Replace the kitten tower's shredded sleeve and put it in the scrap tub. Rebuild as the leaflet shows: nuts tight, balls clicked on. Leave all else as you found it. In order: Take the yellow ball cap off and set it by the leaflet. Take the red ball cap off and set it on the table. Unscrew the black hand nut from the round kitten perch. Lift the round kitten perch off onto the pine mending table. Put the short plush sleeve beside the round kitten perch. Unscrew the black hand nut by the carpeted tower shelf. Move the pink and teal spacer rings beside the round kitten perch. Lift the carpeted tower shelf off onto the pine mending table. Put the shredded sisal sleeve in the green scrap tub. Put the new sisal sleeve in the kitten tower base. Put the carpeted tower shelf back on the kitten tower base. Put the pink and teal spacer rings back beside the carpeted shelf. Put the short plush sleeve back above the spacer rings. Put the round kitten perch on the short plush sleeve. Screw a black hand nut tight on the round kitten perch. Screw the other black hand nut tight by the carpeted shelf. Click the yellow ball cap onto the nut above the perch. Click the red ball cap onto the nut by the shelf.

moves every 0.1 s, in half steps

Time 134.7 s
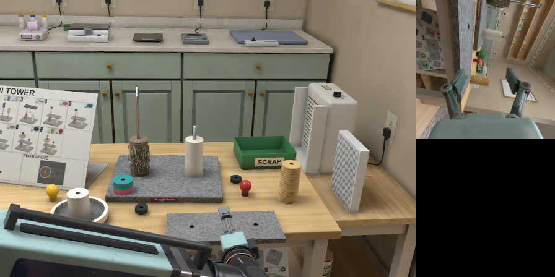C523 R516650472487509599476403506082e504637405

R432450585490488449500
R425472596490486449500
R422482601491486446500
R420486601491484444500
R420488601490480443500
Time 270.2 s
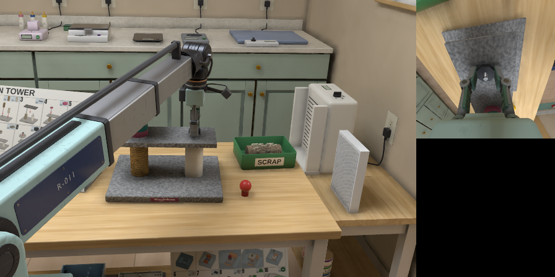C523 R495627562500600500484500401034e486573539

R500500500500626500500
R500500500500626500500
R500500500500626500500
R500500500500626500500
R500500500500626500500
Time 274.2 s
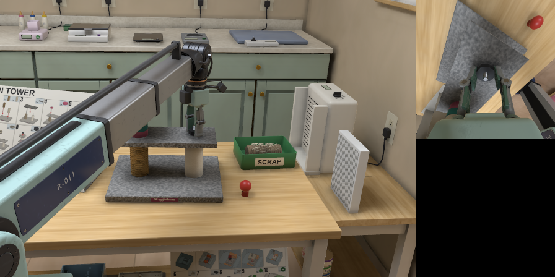C523 R495628562500600500557500418035e486573539

R500500500500502500490
R500500500500502500490
hold
hold
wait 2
R500500500502542499500
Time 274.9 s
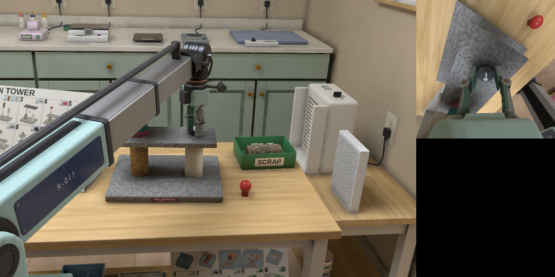C523 R495628562500600500556500417035e486573539

R500500500502584499500
R500500500500616500500
R500500500500622500500
R500500500500624500500
R500500500500624500500
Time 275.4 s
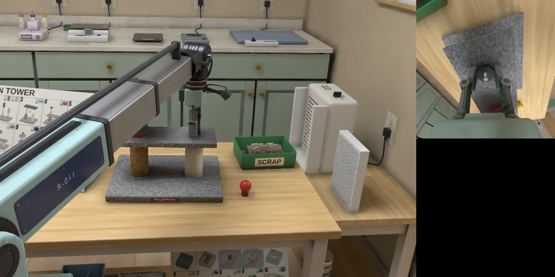C523 R495628562500600500472500404034e486573539

R500500500500626500500
R500500500500626500500
R500500500500624500500
R500500500500624500500
R500500500500624500500
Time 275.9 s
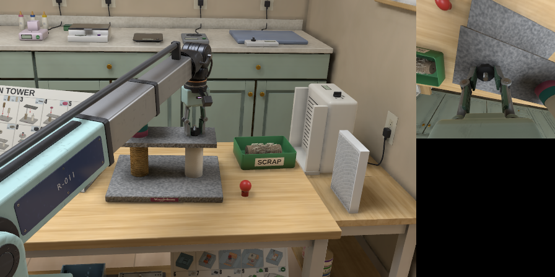C523 R495628562500600500405500468034e486574539

R500500500500624500500
R500500500500624500500
R500500500500626500500
R500500500500626500500
R500500500500620500500
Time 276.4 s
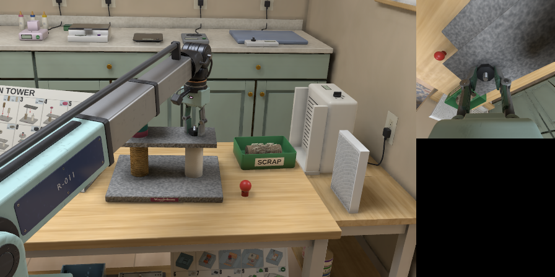C523 R495628562500600500419500559034e486574539

R500500500500590500500
R500500500500554500511
R500500500500524500500
hold
hold
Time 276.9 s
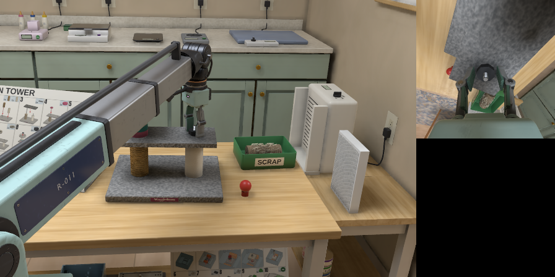C523 R495628562500600500443500583046e486574539

R500500500500492500500
R500500500500456500500
R500500500500414500500
R500500500500384500500
R500500500500374500500
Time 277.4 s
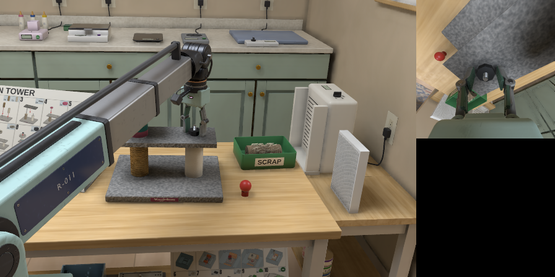C523 R495628562500600500410500544046e486574539

R500500500500372500500
R500500500500372500500
R500500500500372500500
R500500500500372500500
R500500500500372500500
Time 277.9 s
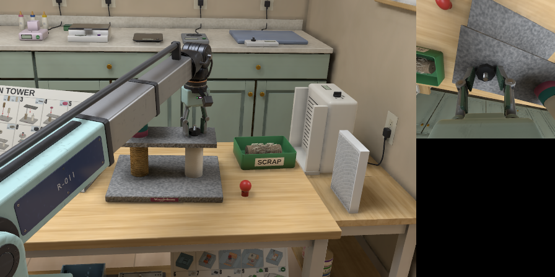C523 R495628562500600500414500449046e486574539

R500500500500372500500
R500500500500372500500
R500500500500370500500
R500500500500370500500
R500500500500372500500
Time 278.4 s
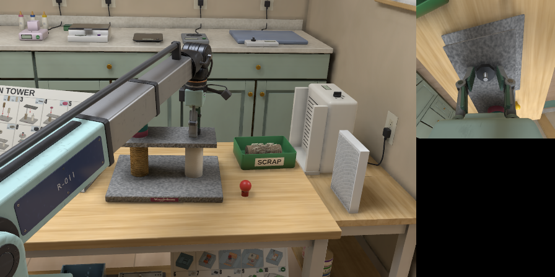C523 R495628562500600500496500400046e486574539

R500500500500372500500
R500500500500380500500
R500500500500416500500
R500500500500458500500
hold
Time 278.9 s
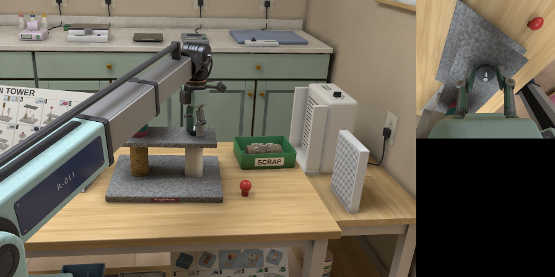C523 R495628562500600500559500419046e486574539

R500500500500498500460
R500500500500500500460
R500500500500500500460
R500500500500500500460
R500500500500500500490
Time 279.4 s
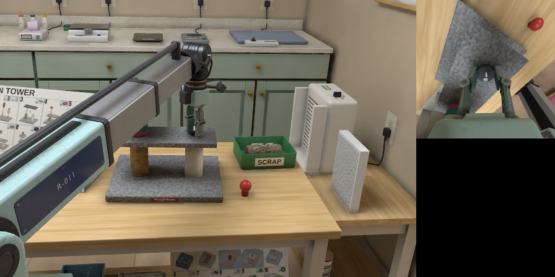C523 R495628562500600500559500419034e486574539

R500500500500500500490
R500500500500500500490
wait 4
R500500500500542500500
R500500500500582500500
R500500500500612500500
R500500500500618500500
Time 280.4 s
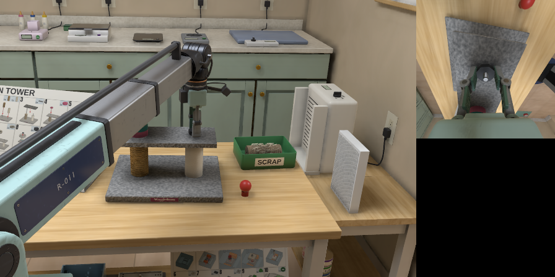C523 R495628562500600500515500401034e486574539

R500500500500620500500
R500500500500620500500
R500500500500620500500
R500500500500620500500
R500500500500620500500
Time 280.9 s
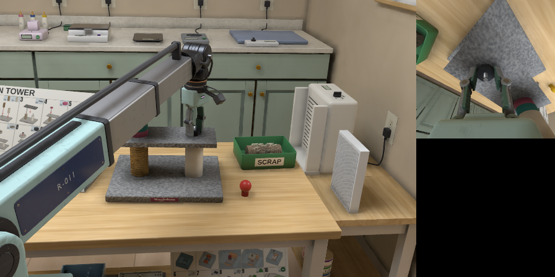C523 R495628562500600500430500429034e486574539

R500500500500620500500
R500500500499620498500
R500500500499620498500
R500500500500620500500
R500500500500612500500
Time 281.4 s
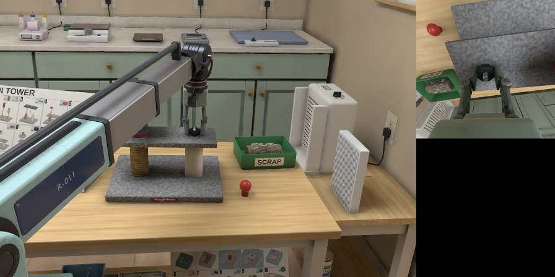C523 R495628562500600500401500512034e486574539

R500500500500578500500
R500500500500542500500
hold
hold
hold
R500500500500504500518
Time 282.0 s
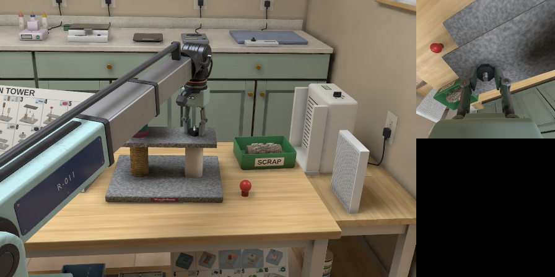C523 R495628562500600500407500536034e486574539

hold
hold
hold
R500496500
R499478496
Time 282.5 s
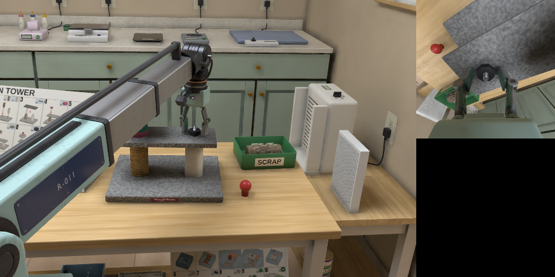C523 R495628562500600500407500537052e486574539

R495456489500500500505
R484438465500498500500
R472434437500496500500
R459446412500492500500
R448462396498490501500
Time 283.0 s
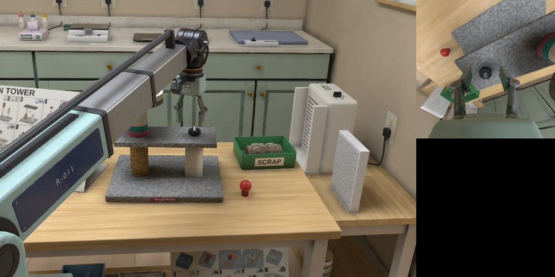C523 R491616553500600501406500535057e482563530

R437476393498490501500
R427486396498488501500
R415496405500488500500
R405506414500488500500
R393520430500488500500
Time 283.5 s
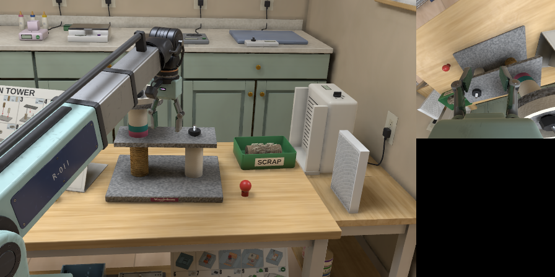C523 R474613530500600500404500527057e466562507

R389530444500486500500
R385542461498486501500
R383548477498486501500
R383554491500486500500
R384558501500486500500
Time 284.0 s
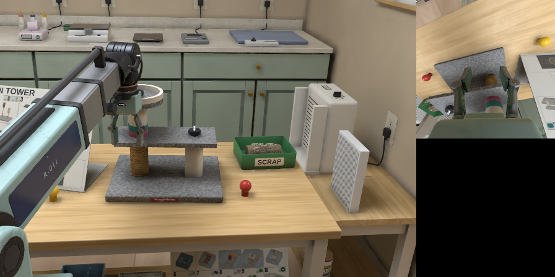C523 R448622522501600500401501517057e443570498

R388562507501486502500
R389562510501486502500
R387564511501488502500
R387562511500488500500
R387564511500488500500
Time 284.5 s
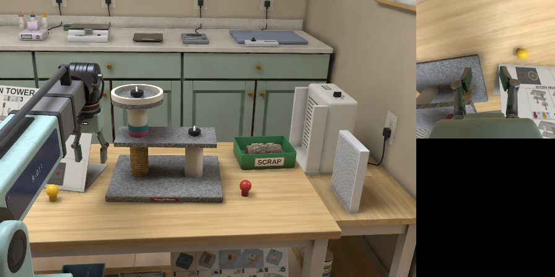C523 R423636524501600500400501506058e422582499

R389562510501488502500
R389562512501488502500
R395558511501490502500
R413548510501492502500
R437534505
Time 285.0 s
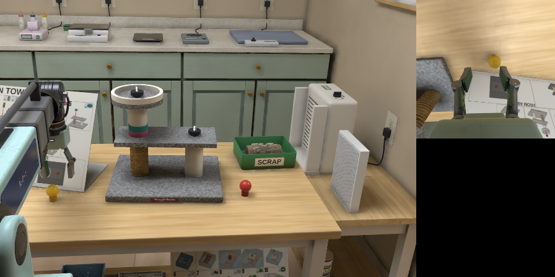C523 R399650526500600500400500498057e402593502

R466518503
hold
hold
R500500500
hold
R500504500
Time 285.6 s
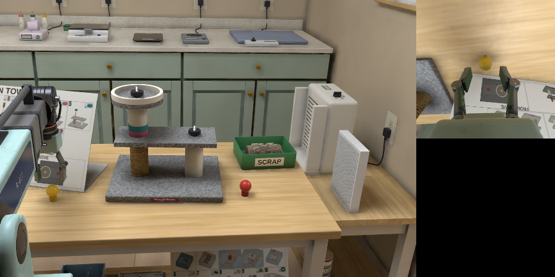C523 R395652527500600500400500497057e399595502

R500518500
R500536500
R500548500
R500552500
R500548500
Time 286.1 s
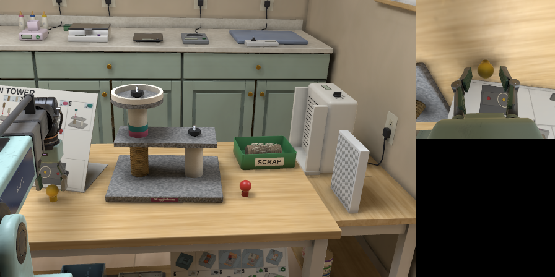C523 R395661527500600500400500497057e399601502

R500540500
R500526500
R500512500
hold
hold
R500500500500498500460
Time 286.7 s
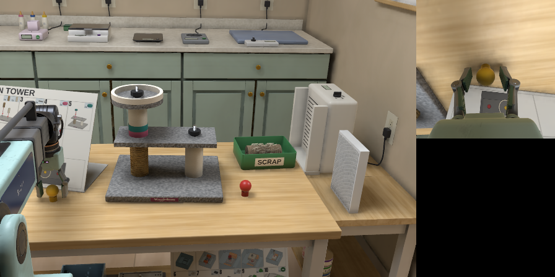C523 R395665527500600500400500497058e399606502

R500500500500498500460
R500500500500500500460
R500500500500500500460
R500500500499500498490
R500500500500500500490
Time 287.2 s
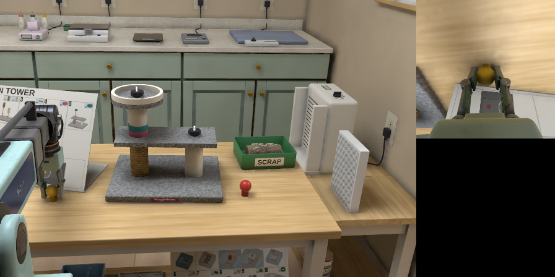C523 R395665527500600500400500497033e399606502

R500500500500500500490
hold
hold
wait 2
R502476499
R505448503
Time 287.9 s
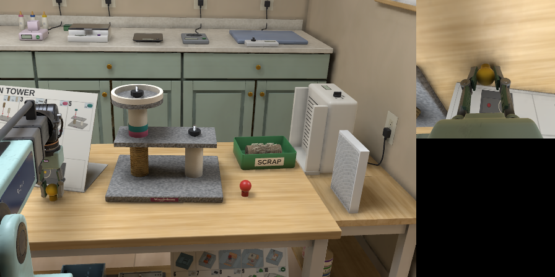C523 R395663527500600500400500497033e399605502

R515412508
R525392514
R535380521
R545378527
R548378530
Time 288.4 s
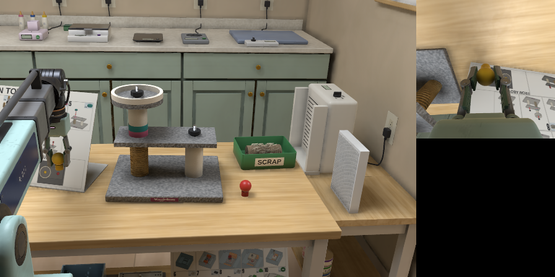C523 R402638531500600500400500497033e404586505

R550376530
R550376530
R550376530
R552378529
R552378531
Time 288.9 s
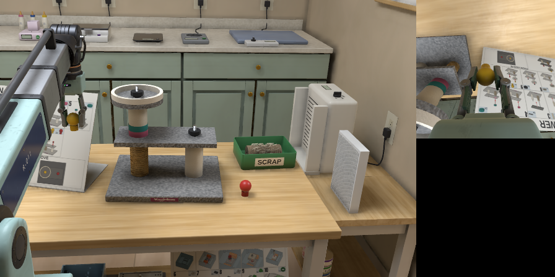C523 R413611537500600500400500497033e413562512

R557382534
R563386539
R572394542
R579400546
R589412552
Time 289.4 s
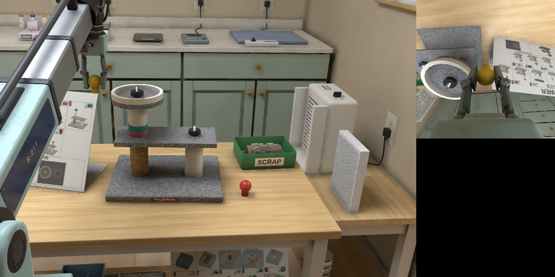C523 R428586546500600500400500497033e425540522

R595422557
R600436559
R602450559
R587486550
R567524539
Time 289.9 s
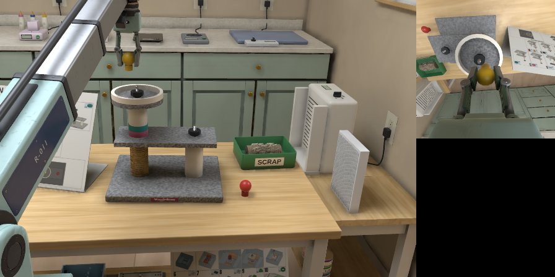C523 R449576559499600500400499497033e444527535

R538556523
R515566510
R504558501
R499544498
R499524498
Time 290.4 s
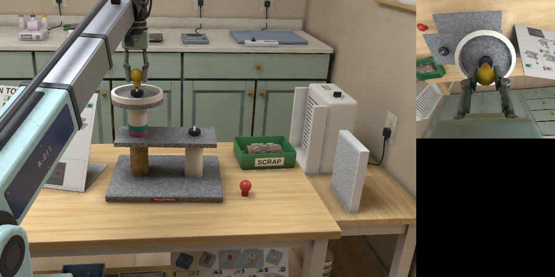C523 R452588561500600500400500497033e448538537

R500510500
hold
hold
hold
R500508500
R500516500
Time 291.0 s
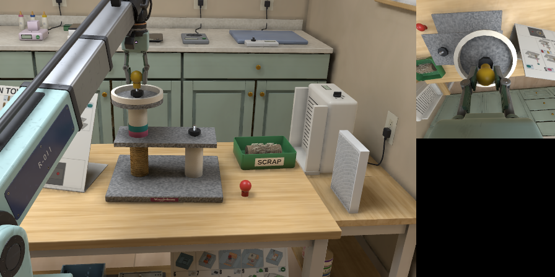C523 R452589561500600500400500497033e448539537

R500520500
R500520500
hold
hold
R500510500
R500506500
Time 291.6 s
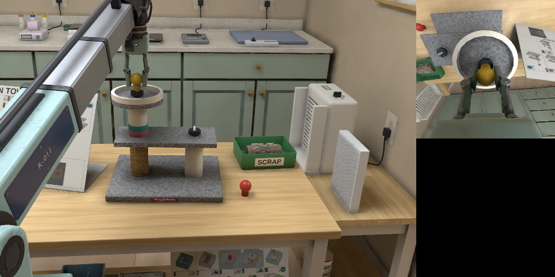C523 R452590561500600500400500497033e449541537

R500500500
R500496500
hold
hold
R500494500500500500525
hold
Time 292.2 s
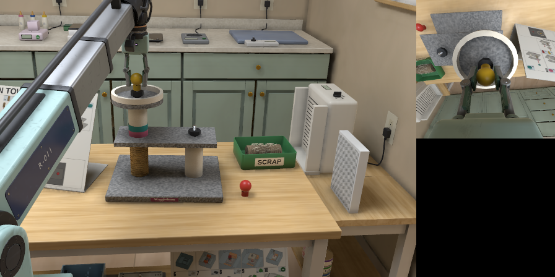C523 R452590561500600500400500497033e449541537

hold
R500498500
hold
hold
R500496500
R500476500
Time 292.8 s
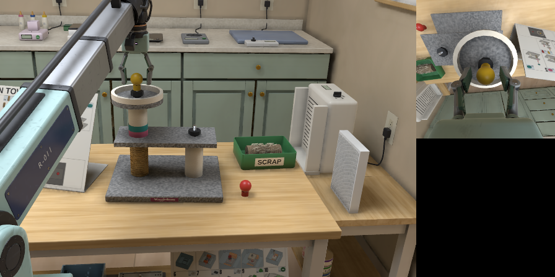C523 R452590561500600500400500497058e449540537

R501450498
R504432486
R513432471
R525462441
R538500414
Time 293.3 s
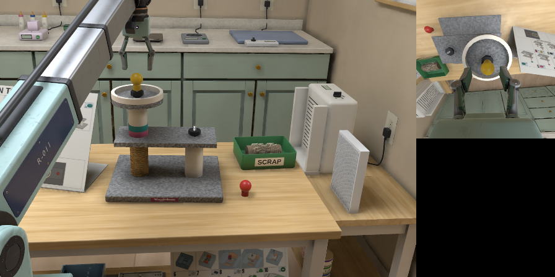C523 R455578556500600500400500497058e450530533

R551536399
R559554398
R570566408
R577572418
R583578433
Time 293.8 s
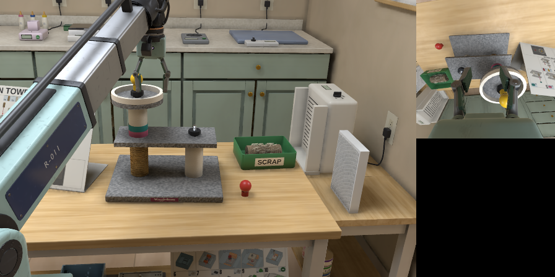C523 R468589535499600501400500497058e462540512

R588584450
R593588470
R598592485
R598592502
R597592514
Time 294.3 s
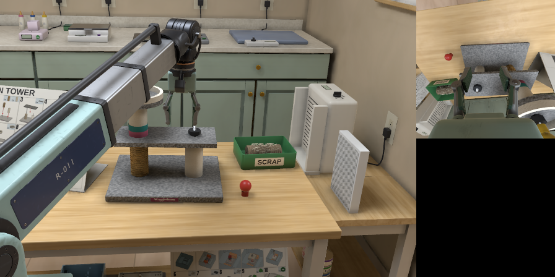C523 R489609528499600500400499496058e480558506

R596590523
R595590529499500498500
R595590529
R596590531
R595590529
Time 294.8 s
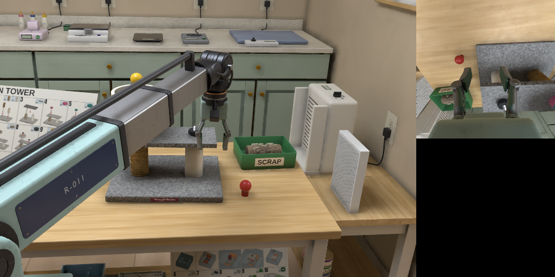C523 R510629534500600500400500496058e499575512

R594590530
R594590530
R589584529
R575570523
R554550516
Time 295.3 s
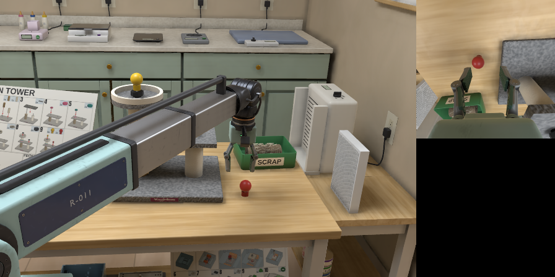C523 R531649540500600500400500496058e517592520

R529526508
hold
R502502501
hold
hold
R499520498
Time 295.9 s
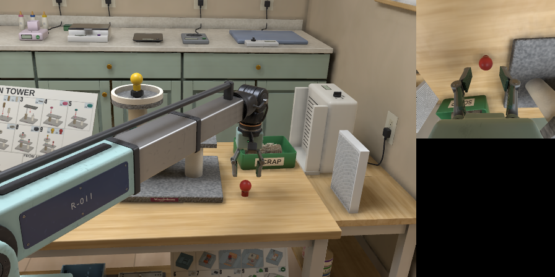C523 R534652542500600500400500497058e521595521

R499538498
R499552498
R500552500
R500548500
R500540500
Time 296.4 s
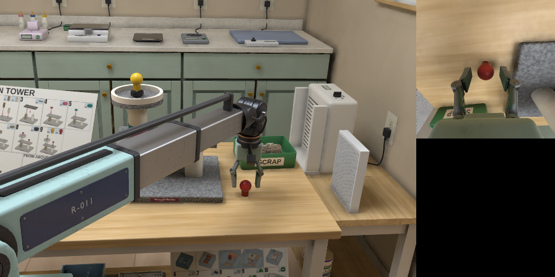C523 R534662541500600500400500497058e521604521

R500524500
hold
R500504500
R500500500500500500460
R500500500500500500460
R500500500500500500460
